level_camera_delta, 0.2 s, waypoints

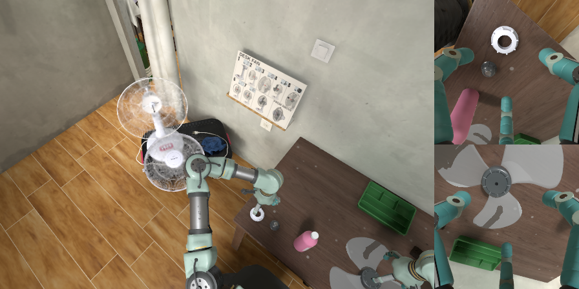R 643 1016 78, 0 100 1, -73 0 68, 99, tips 0 -58 147, 50 29 147, -50 29 147. L 204 1065 372, 1 100 0, -43 0 90, 91, tips 0 54 147, 47 -27 147, -46 -27 147. Base. Camera 1949, 0 84 54, 100 0 0

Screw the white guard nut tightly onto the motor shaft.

R510528500500464500501t500500500i500500500m500500500 L503517497500500500501t500500500i500500500m500500500 B500500500
